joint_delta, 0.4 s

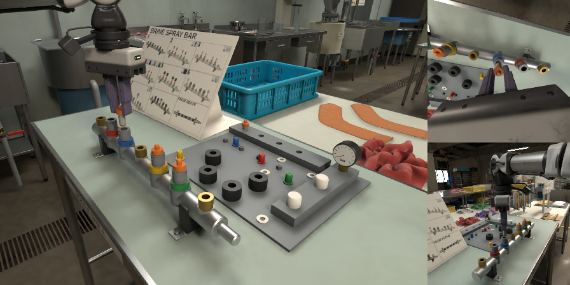R joints -90 94 82 126 82 95 128, 580 171 148, -1 0 -100, -26 97 0, 20. Torso joints 680. Base. Camera 262 -335 351, 70 56 -45, 63 -78 1

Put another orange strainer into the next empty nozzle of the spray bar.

R500485530504529485499494
